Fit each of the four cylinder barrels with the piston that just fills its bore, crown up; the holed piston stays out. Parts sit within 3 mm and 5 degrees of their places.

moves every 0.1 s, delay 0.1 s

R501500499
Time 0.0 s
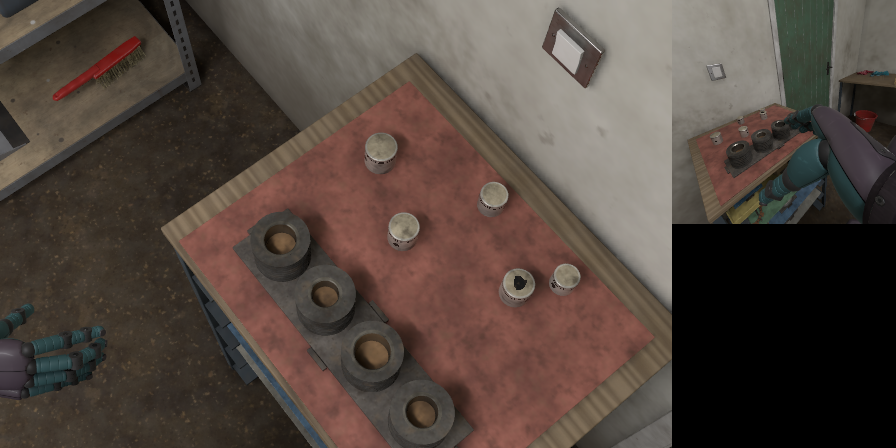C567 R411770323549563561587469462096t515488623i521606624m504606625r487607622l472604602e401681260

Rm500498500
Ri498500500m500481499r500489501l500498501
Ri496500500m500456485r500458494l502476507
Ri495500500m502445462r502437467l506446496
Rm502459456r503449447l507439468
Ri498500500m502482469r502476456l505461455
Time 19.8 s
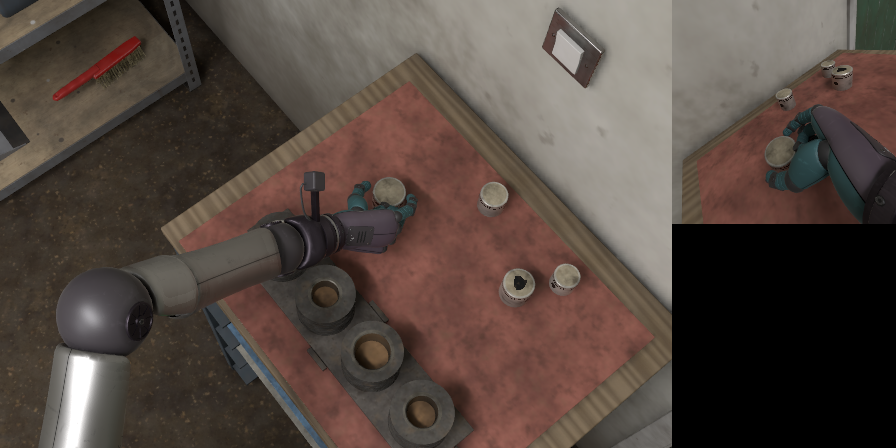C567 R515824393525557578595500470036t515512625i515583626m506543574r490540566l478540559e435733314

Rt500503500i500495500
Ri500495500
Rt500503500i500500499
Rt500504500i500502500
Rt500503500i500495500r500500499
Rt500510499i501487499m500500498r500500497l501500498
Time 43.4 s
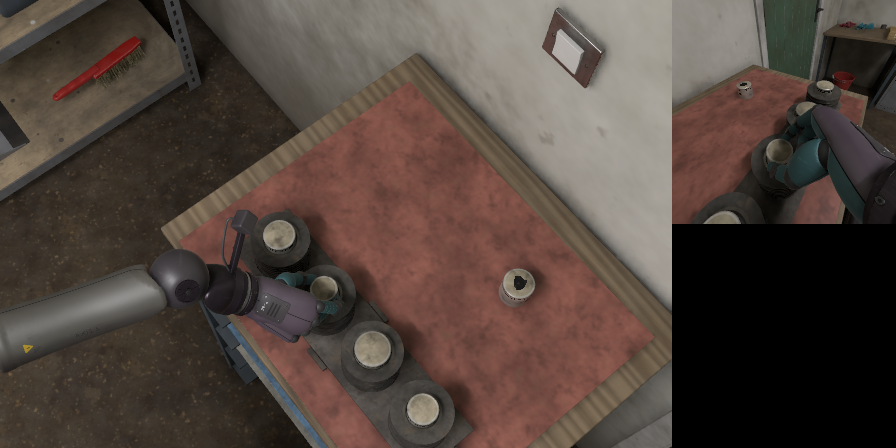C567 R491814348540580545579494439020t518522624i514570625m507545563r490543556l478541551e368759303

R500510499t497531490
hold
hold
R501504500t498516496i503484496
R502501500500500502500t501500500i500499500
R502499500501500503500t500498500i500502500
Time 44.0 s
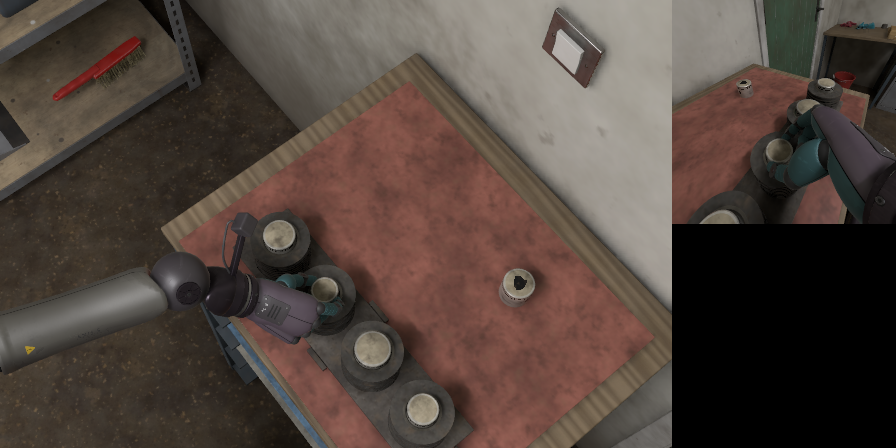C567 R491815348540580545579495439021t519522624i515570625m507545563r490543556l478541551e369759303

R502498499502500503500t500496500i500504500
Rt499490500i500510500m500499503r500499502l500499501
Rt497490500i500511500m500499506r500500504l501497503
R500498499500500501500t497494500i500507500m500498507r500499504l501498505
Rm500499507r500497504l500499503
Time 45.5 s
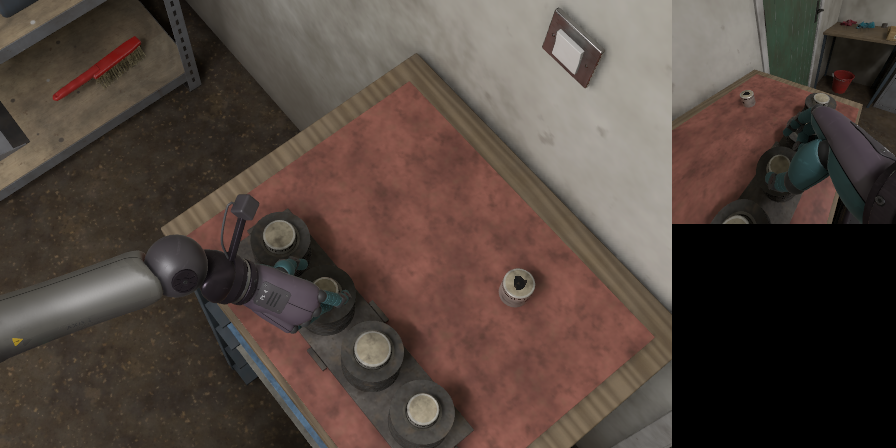C567 R490796348537580546579498439040t515509624i515584625m506544574r490540566l479539560e368744301

R498479496
R499490497
hold
hold
hold
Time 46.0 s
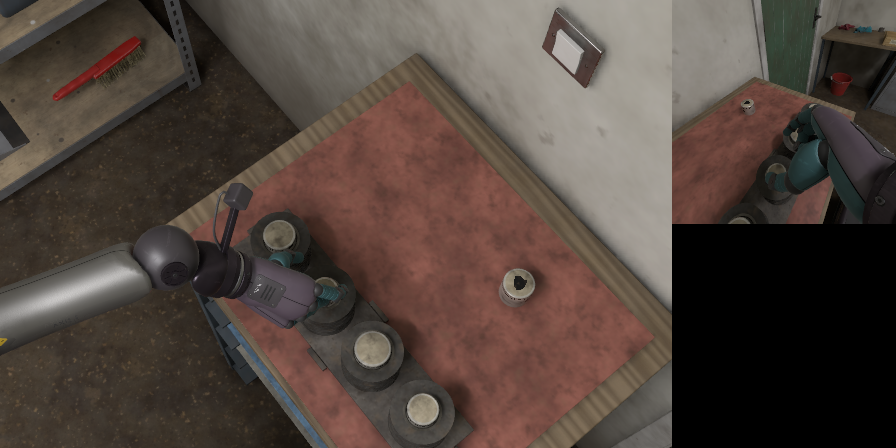C567 R490789346537581546579498439040t515509624i515584625m506544574r490540566l479539560e368741299

hold
hold
hold
hold
hold
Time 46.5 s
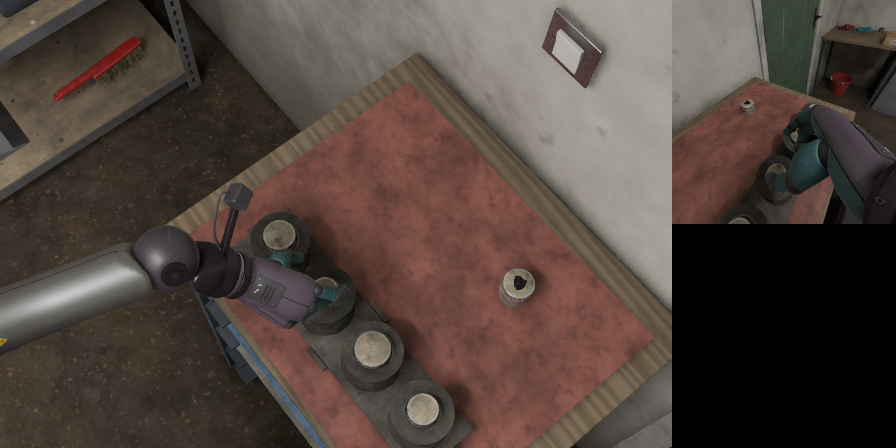C567 R490789346537580546579498439040t515509624i515584625m506544574r490540566l479539560e368741300

hold
hold
hold
hold
hold
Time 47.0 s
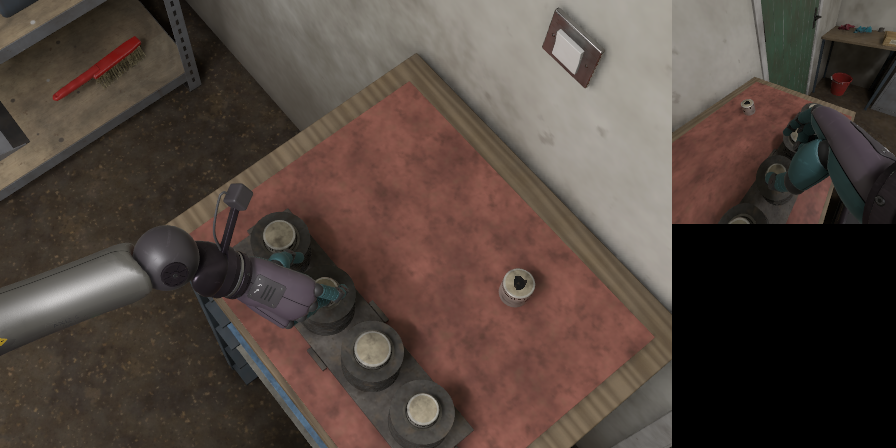C567 R490789346537580546579498439040t515509624i515584625m506544574r490540566l479539560e368741300

done
